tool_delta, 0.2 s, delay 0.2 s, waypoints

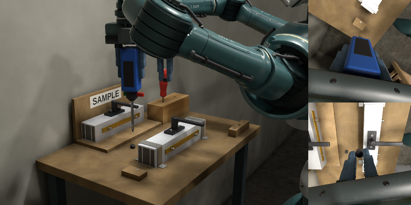R 35 274 1175, 3 100 7, 93 -1 -36, 15. L -56 211 946, 1 100 0, 97 -1 -25, 42. Base. Camera 497, 0 29 96, 100 0 0

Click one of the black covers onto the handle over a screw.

R440530596498500526485 L500500498500500500490 B500500500
